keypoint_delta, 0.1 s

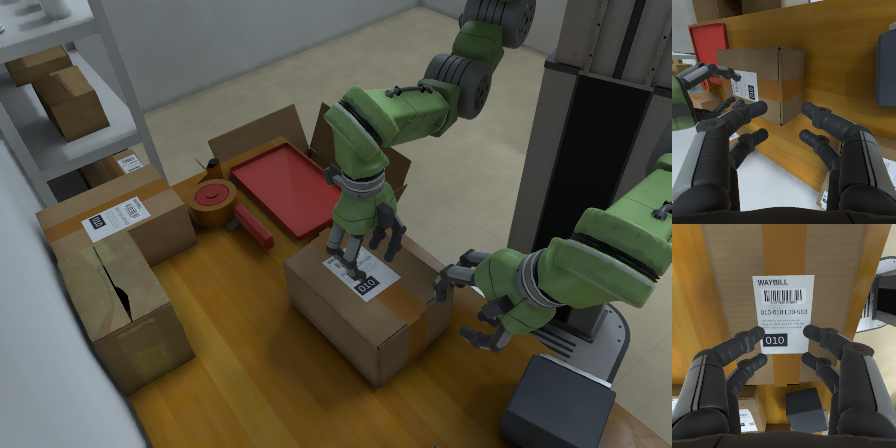R 5 625 579, 0 100 0, 77 0 64, 42, tips 18 -29 147, 18 30 147, -18 29 147, -18 -29 147. L 128 568 432, -36 82 44, 52 57 -64, 37, tips 19 27 147, 18 -26 146, -18 -27 147, -18 27 147. Base. Camera 1536, -5 69 73, 100 7 0

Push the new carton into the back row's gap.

R514503513474497495514502495t500489500i500510500m500511500r500489500 L500500500502503497498498503t500501500i500500501m500500500r500500500 B500500500
